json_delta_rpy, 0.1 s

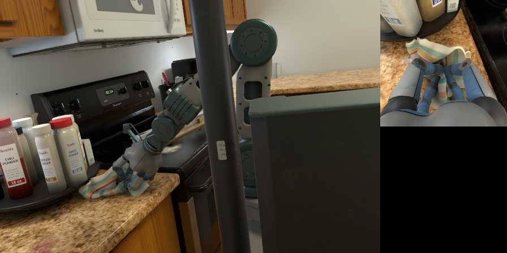R 254 512 944, 26 69 -68, 49 -70 -52, 11, tips 0 -14 153, 10 0 152, 0 16 154, -17 0 154. Base. Camera -545 89 1297, 94 24 -24, 21 -97 -14

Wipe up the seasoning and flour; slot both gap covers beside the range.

{"arm": {"grip": 0.00}}
